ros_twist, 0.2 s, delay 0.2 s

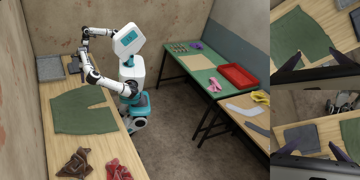R 463 -397 1011, 0 0 -100, 0 100 0, 128. L 440 -18 1021, 0 0 -100, 0 -100 0, 128. Base. Camera 197 1396 2134, -11 -75 -66, -99 5 11

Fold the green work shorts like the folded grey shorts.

right_twist: {linear: {x: 0.002, y: 0.002, z: 0.000}, angular: {x: 0.00, y: 0.00, z: 0.00}}
right_gripper: {position: 0.128}
left_twist: {linear: {x: 0.001, y: 0.004, z: 0.001}, angular: {x: 0.00, y: 0.00, z: 0.00}}
left_gripper: {position: 0.128}
cmd_vel: {linear: {x: 0.001, y: 0.000}, angular: {z: 0.39}}
